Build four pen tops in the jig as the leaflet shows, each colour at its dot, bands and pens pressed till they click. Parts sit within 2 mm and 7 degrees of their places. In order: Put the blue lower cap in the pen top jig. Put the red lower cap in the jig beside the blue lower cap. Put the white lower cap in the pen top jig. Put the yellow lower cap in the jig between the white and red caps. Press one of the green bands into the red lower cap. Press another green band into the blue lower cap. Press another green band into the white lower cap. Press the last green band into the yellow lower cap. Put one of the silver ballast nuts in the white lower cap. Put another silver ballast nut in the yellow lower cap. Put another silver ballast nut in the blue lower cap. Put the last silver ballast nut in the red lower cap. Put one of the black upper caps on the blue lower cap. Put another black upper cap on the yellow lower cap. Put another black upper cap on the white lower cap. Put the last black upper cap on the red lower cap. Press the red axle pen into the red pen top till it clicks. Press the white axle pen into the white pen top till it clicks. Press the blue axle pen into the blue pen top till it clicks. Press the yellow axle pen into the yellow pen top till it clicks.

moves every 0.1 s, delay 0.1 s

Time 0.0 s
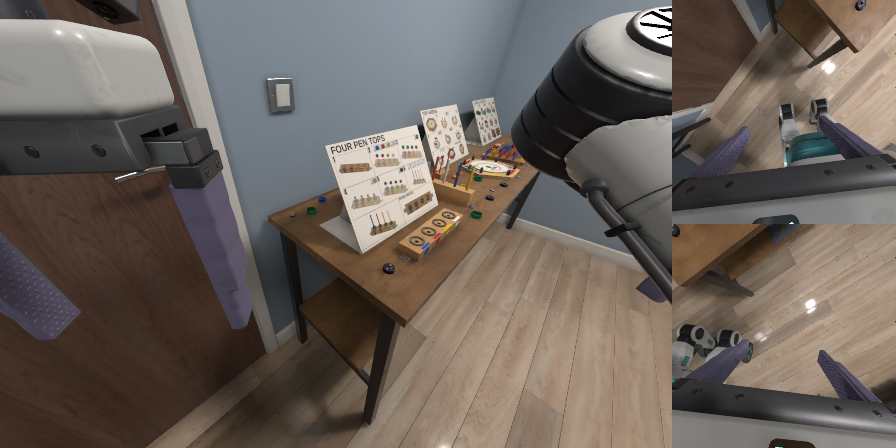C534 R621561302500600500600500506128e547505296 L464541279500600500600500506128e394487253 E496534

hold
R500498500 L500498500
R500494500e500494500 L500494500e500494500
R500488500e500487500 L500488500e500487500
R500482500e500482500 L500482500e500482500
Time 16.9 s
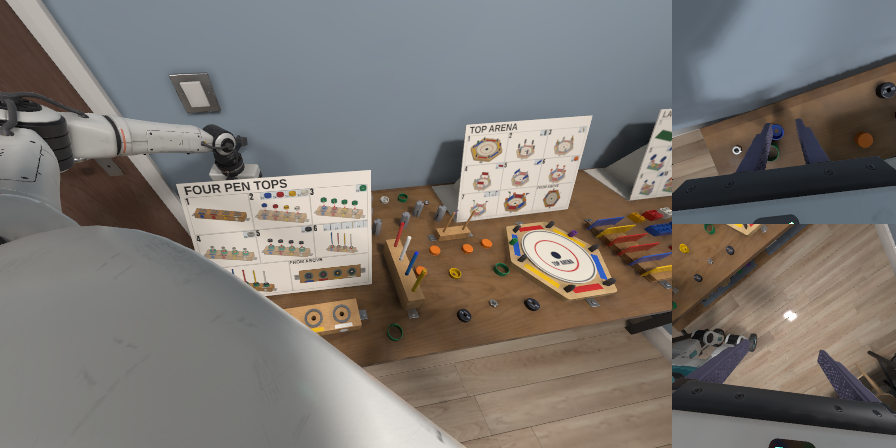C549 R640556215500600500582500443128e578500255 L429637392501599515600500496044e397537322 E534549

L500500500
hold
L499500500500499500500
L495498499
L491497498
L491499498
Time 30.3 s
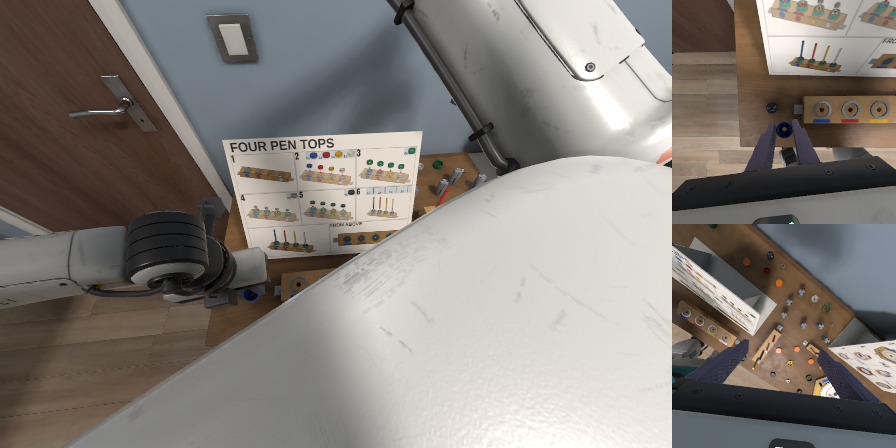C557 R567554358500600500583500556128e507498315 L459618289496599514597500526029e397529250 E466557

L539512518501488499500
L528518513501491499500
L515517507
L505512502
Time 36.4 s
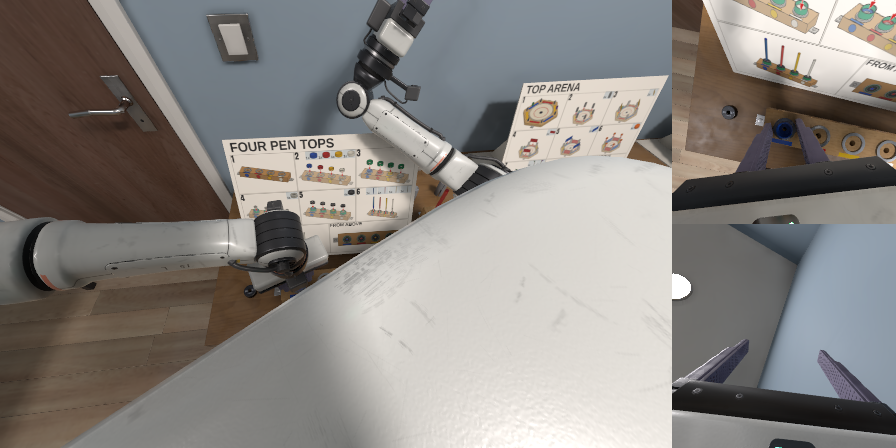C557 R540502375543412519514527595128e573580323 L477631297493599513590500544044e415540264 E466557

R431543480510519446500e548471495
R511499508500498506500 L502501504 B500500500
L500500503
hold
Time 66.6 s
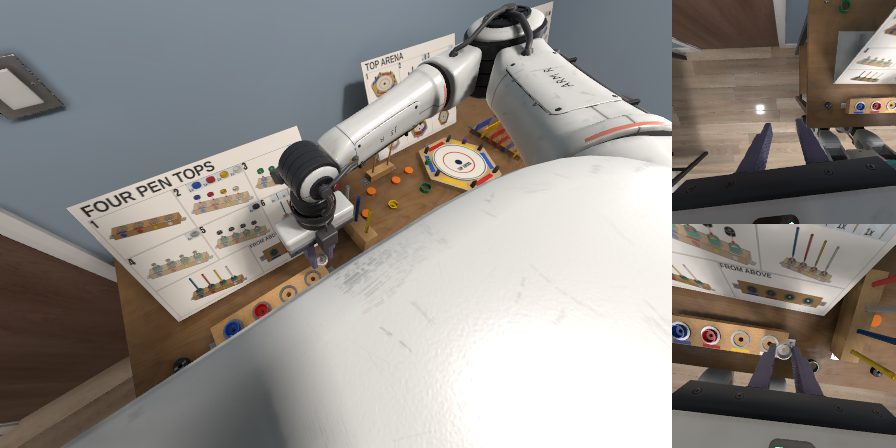C557 R490620304500600500581499559029e552534342 L377566232500600500576500565044e383527163 E466557

R493515492500498501500
R498510498
R500506500
R500503500
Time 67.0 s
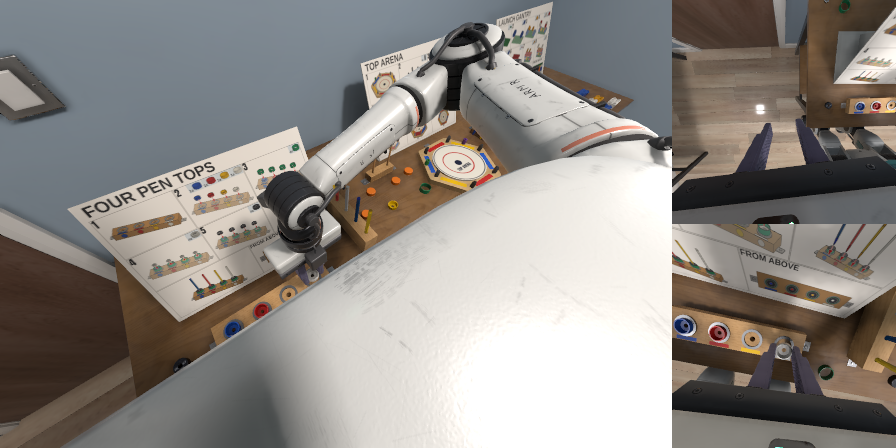C557 R486627299500600500578500562029e545538341 L377567232500600500576500565044e383527163 E466557

hold
hold
hold
R500505500
R500510500
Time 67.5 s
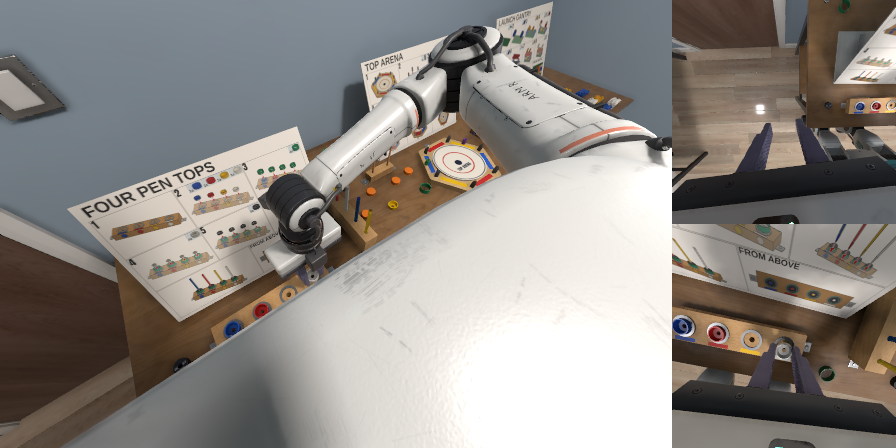C557 R486628299499600500578500562029e545539341 L377567232500600500576500565044e383527163 E466557

R500510500
R500507500
R500505500
R500503500500500500515
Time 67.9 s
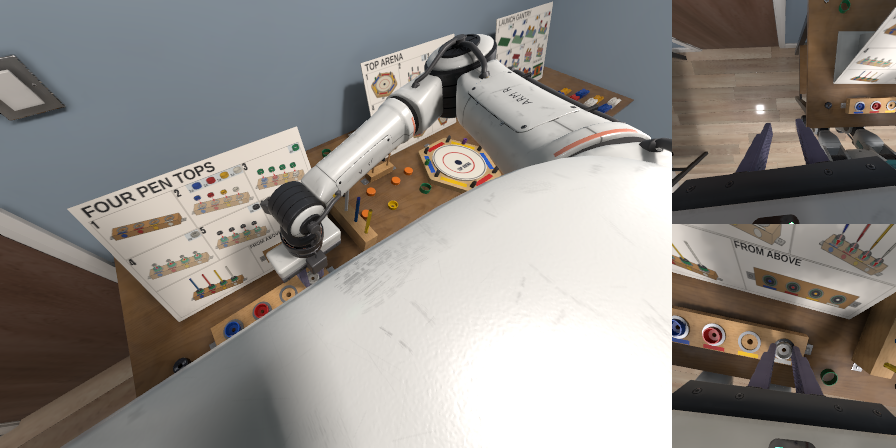C557 R486631299500600500578500562029e545541341 L377567232500600500576500565044e383527163 E466557

hold
hold
hold
hold
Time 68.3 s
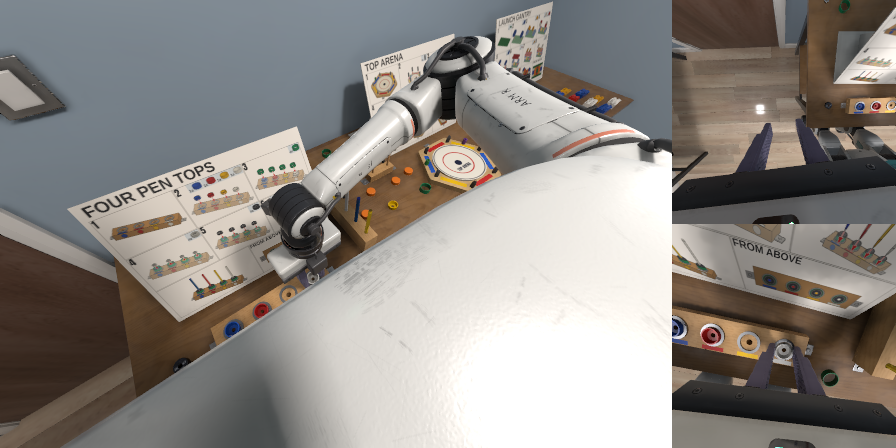C557 R486632299500600500578500562044e544541341 L377567232500600500576500565044e383527163 E466557

hold
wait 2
R500492500
R501483501
R503469503500501499500
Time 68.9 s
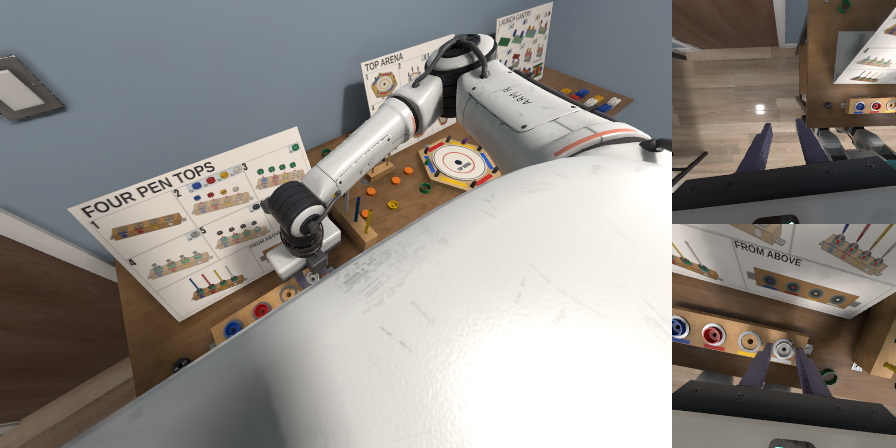C557 R486630299499600500578500562044e545540341 L377567232500600500576500565044e383527163 E466557

R506459506500502499500
R511455512500503500500
R518458519500505500500
R524465526500506499500
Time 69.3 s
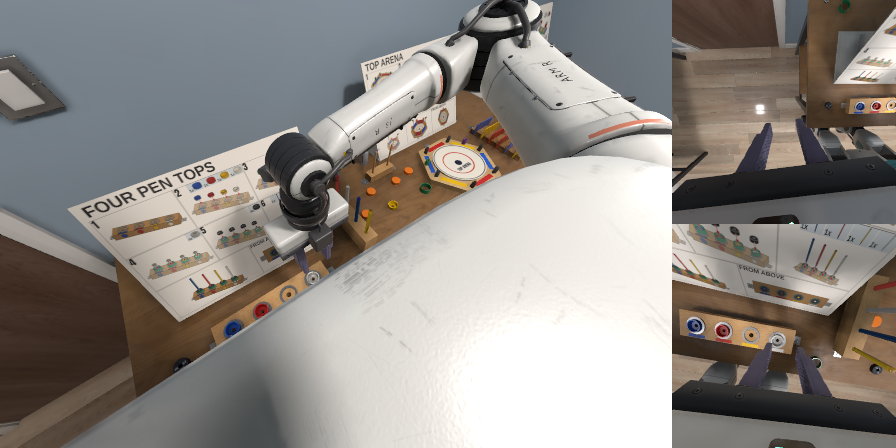C557 R490612304499600501581500559044e551531342 L377567232500600500576500565044e383527163 E466557

R529472531499506499500e549485493
R532478534499507499500
R534484535500507500500
R536488535501506499500
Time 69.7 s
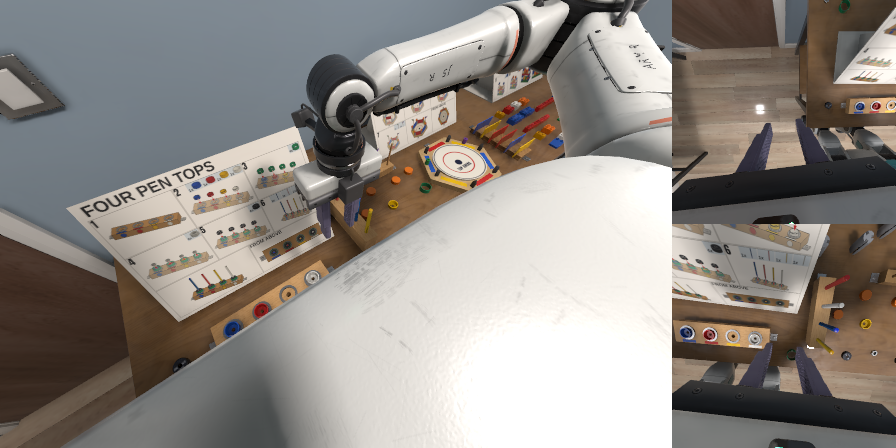C557 R503600317500600500586501551044e572525339 L377566232500600500576500565044e383527163 E466557

R537492535501506499500
R537497536500507499500
R538502536500506499500
R537508536500506499500
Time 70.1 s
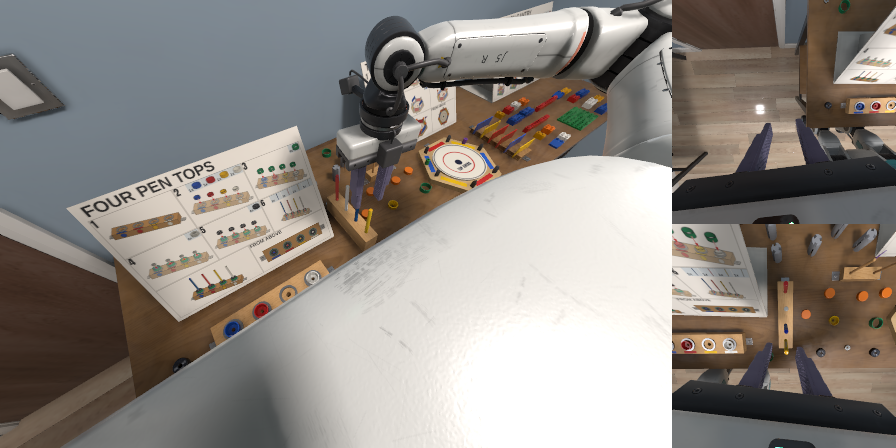C557 R521597335500600499591501541044e596529328 L377566232500600500576500565044e383527163 E466557

R535513535501506499500
R532519535501505499500
R530524534501505500500
R527531531501506500500
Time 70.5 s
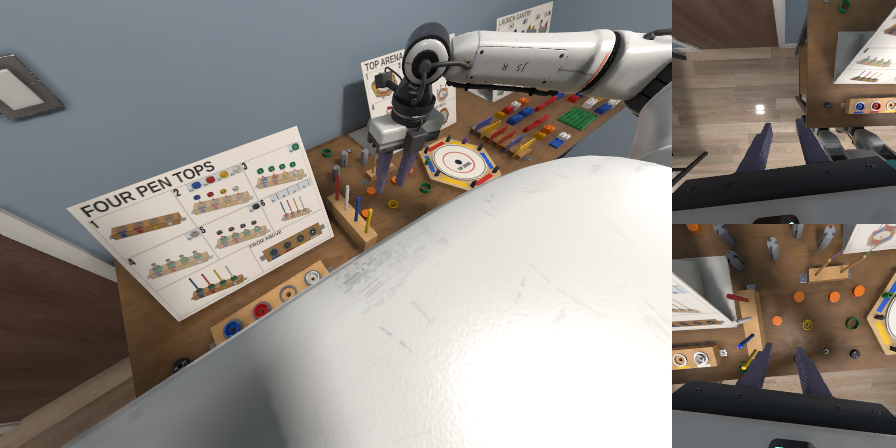C557 R534604348500600499594500535044e604532323 L377566232500600500576500565044e383527163 E466557

R523536527501506499500
R517542521500505499500
R511545516501504500500e495503505
R506543509e494502507
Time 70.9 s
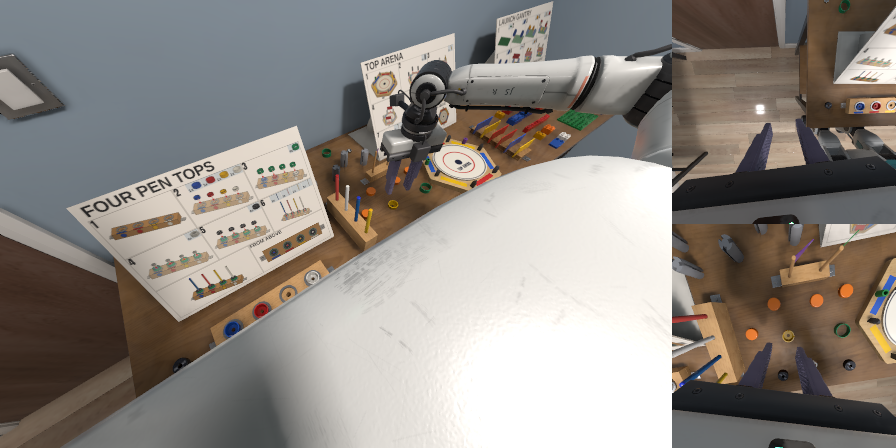C557 R544624359500600499597500526044e605535322 L377567232500600500576500565044e383527163 E466557

R503536504501501500500
R500524501
R499514500
R500507500
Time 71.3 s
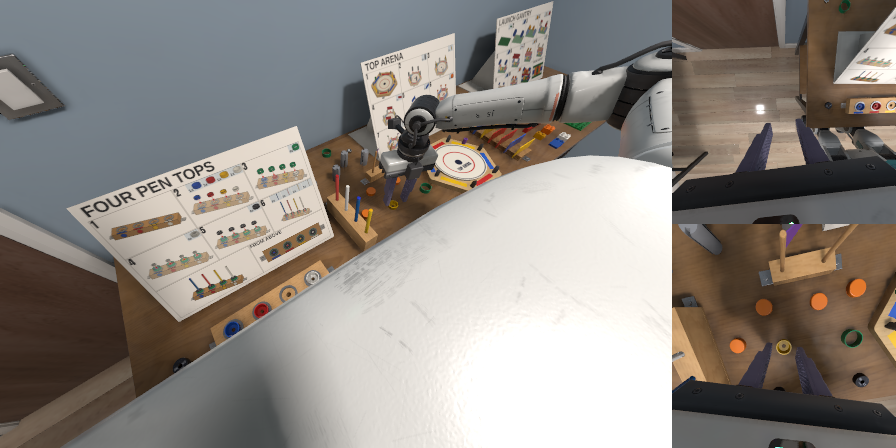C557 R545635360501600499597500525044e602536324 L377566232500600500576500565044e383527163 E466557

R500503500
hold
hold
hold
R500505500
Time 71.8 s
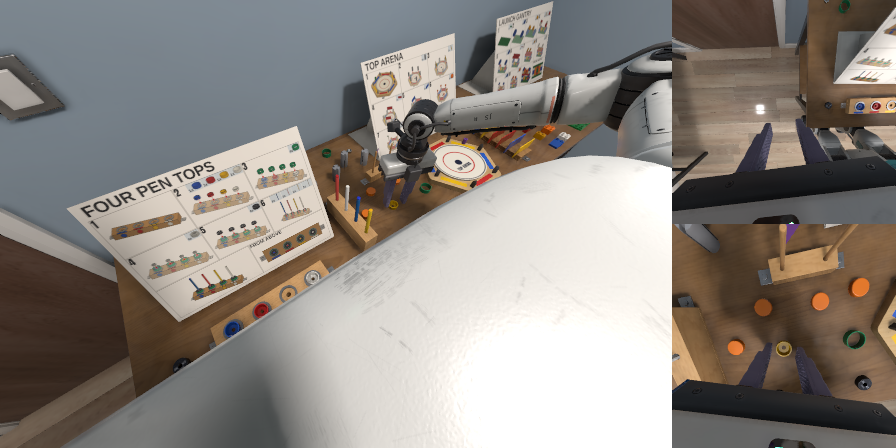C557 R544636360500600500597500525044e602537324 L377566232500600500576500565044e383527163 E466557

R500509500
R500508500
R500505500
hold
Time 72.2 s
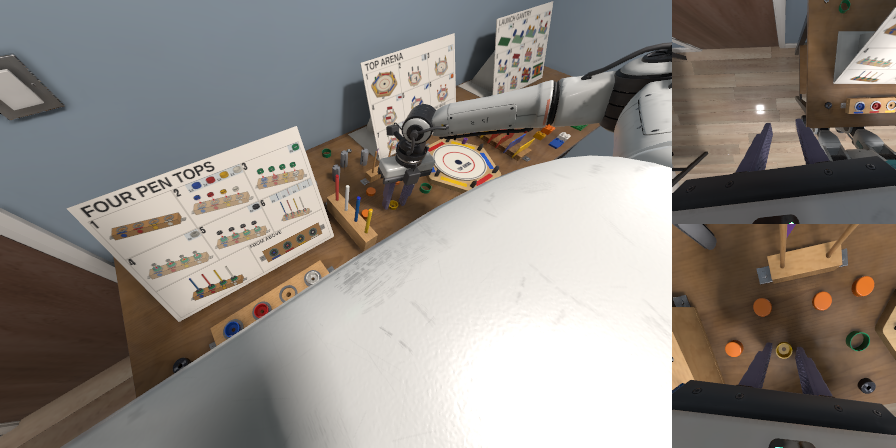C557 R544639360501600500597500525044e601537325 L377566232500600500576500565044e383527163 E466557

hold
R500500501500500501460
R500500501500500500460
R500500500500500500460
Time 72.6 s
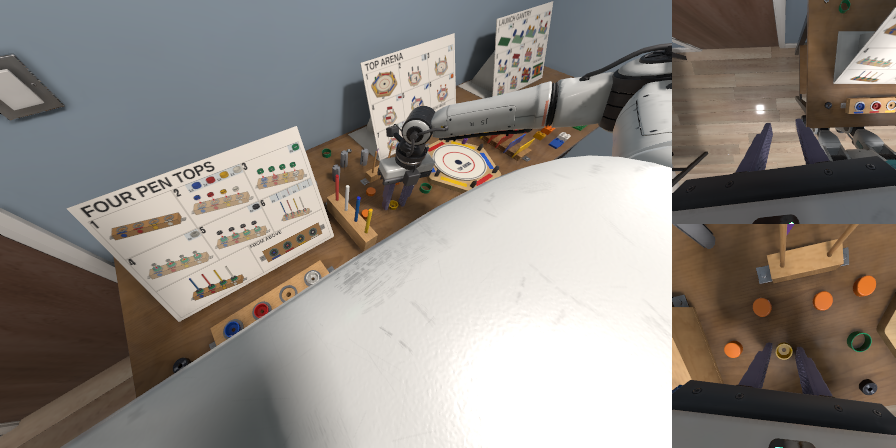C557 R545639361500600500597500525044e601537325 L377566232500600500576500565044e383527163 E466557

hold
R500500500500500500462
hold
R500500500
hold
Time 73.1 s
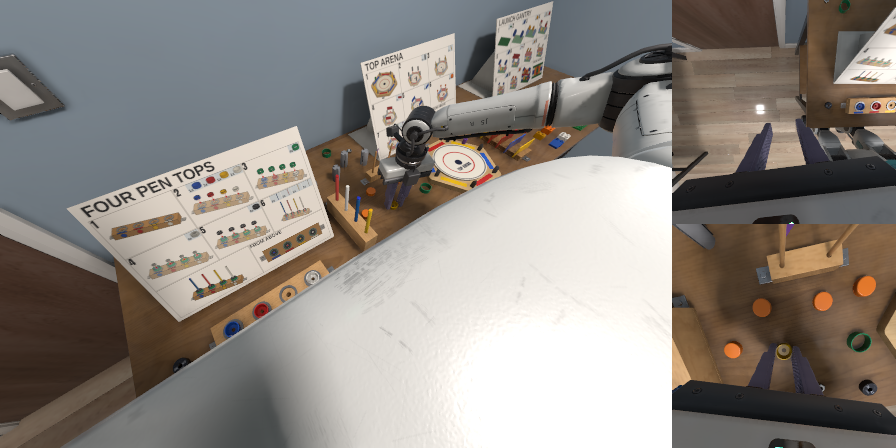C557 R544639361500600500597500525029e601537325 L377566232500600500576500565044e383527163 E466557

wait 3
R500492500
R500482500
R499468498500499500500
R496457496500498500500
